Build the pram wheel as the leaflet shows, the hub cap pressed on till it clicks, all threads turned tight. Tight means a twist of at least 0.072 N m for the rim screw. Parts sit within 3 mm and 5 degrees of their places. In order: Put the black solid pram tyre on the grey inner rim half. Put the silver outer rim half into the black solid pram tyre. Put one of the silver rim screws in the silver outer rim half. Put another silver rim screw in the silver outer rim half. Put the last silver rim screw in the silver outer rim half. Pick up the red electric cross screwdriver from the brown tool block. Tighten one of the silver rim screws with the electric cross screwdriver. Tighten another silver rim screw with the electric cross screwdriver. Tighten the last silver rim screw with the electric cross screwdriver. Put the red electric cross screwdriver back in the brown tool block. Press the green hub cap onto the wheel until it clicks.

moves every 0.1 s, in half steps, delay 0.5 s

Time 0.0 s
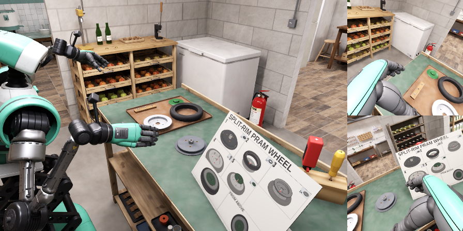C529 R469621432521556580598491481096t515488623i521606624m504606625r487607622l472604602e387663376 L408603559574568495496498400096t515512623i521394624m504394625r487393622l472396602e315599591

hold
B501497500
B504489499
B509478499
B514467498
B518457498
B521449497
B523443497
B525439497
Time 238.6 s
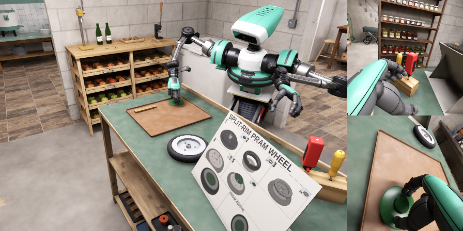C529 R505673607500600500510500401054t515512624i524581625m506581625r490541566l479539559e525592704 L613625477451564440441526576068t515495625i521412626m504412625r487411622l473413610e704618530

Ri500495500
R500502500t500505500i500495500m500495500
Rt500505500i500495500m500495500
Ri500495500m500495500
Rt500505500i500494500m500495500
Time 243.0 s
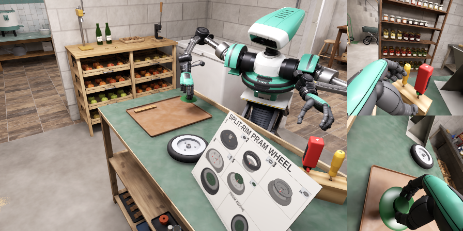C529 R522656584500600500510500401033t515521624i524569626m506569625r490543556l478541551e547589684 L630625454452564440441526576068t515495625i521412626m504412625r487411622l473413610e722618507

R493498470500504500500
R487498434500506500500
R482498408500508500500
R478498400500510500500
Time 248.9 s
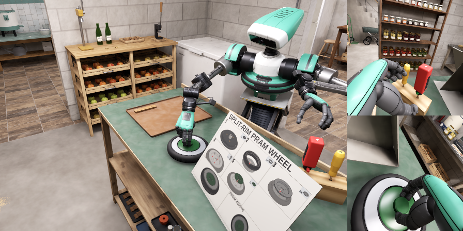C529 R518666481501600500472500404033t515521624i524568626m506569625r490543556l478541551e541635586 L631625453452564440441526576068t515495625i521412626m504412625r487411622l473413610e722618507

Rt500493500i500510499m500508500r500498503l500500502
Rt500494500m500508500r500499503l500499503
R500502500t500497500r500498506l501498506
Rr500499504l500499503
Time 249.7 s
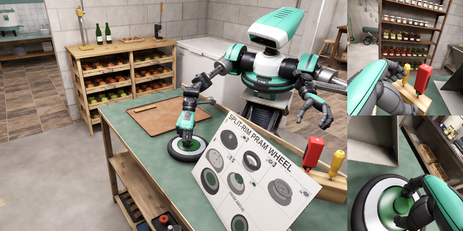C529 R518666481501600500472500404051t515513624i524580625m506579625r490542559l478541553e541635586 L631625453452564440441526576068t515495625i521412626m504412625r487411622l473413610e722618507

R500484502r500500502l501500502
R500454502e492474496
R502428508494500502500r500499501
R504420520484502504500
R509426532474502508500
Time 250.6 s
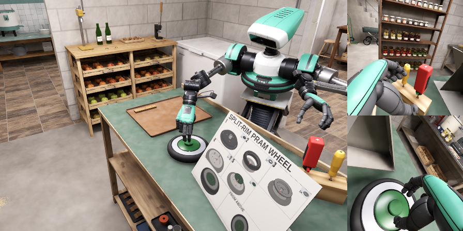C529 R518655482499600495472495404052t515513624i524580625m506580625r490540566l479540559e537632589 L631625453451564440441526576068t515495625i521412626m504412625r487411622l473413610e722618507

R506480512490500502500
hold
R498502500
hold
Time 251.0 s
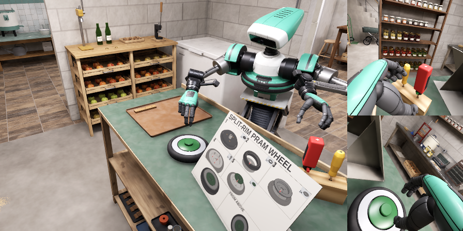C529 R520641490491596472473470408052t515513624i524580625m506580625r490540566l479540559e531638603 L631625453451564440441526576068t515495625i521412626m504412625r487411622l473413610e722618507

hold
hold
R500498500
hold
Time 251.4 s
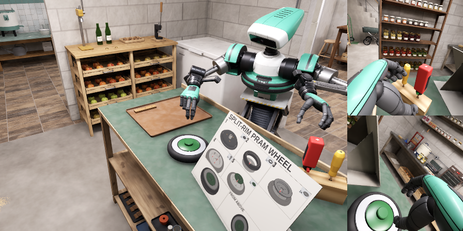C529 R521639491490594467473466410052t515513624i524580625m506580625r490540566l479540559e530639605 L631625453452564440441526576068t515495625i521412626m504412625r487411622l473413610e722618507

hold
hold
hold
hold
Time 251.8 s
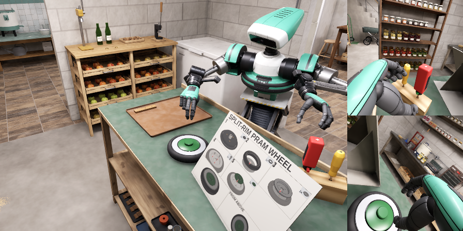C529 R521639491490594468473466410052t515513624i524580625m506580625r490540566l479540559e530639605 L631625453452564440441526576068t515495625i521412626m504412625r487411622l473413610e722618507

hold
hold
hold
R500498502
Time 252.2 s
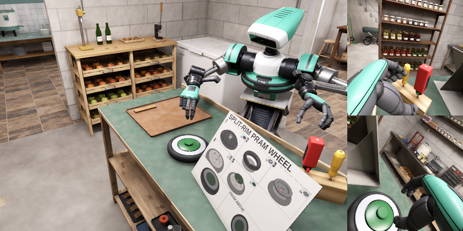C529 R521638491490594468473466410052t515513624i524580625m506580625r490540566l479540559e530639605 L631625453452564440441526576068t515495625i521412626m504412625r487411622l473413610e722618507

done
